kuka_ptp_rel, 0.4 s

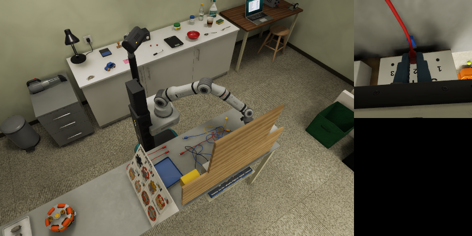R joints 49 50 73 -41 39 75, 480 -627 79, -5 -57 -82, 100 -9 0, 11. Torso joints 420. Base. Camera -477 -1093 1481, 33 53 -78, 85 -53 -1

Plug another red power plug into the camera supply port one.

PTP_REL {A1 -2.11, A2 1.49, A3 -5.68, A4 3.28, A5 2.38, A6 -5.34}
GRIP(0.4)
